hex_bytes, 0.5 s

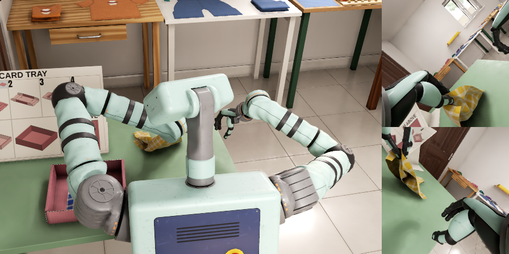R 132 883 1247, -23 97 -1, -51 -11 85, 36, tips 13 15 105, 18 64 105, 3 64 106. L -52 834 1193, -8 90 42, 18 43 -89, 0, tips 12 -33 105, 17 -41 105, 3 -40 106. Base. Camera 972, 2 57 82, 100 -3 0

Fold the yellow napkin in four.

8217C380C6528A967F8D98008008008008008008008008007CB8926AC7C581A840FFF800800800800800800800800800800800800
